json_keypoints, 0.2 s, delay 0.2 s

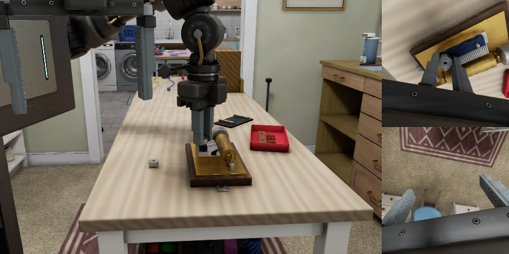R 500 -291 240, 0 0 -100, 71 71 0, 110. L 519 66 79, 0 1 -100, 32 95 1, 22. Camera 700 -572 307, -29 91 -30, 95 31 0
{"right": {"points": [500.2, -291.0, 360.0, 454.5, -336.7, 239.9, 546.2, -244.7, 240.2]}, "left": {"points": [519.2, 65.0, 198.9, 525.9, 85.6, 79.0, 512.5, 45.8, 78.8]}}

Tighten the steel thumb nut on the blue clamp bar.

{"right": {"points": [500.3, -291.3, 359.8, 454.5, -337.1, 239.7, 546.3, -245.0, 240.0]}, "left": {"points": [518.6, 64.7, 199.0, 534.5, 72.3, 79.1, 503.6, 58.1, 78.9]}}
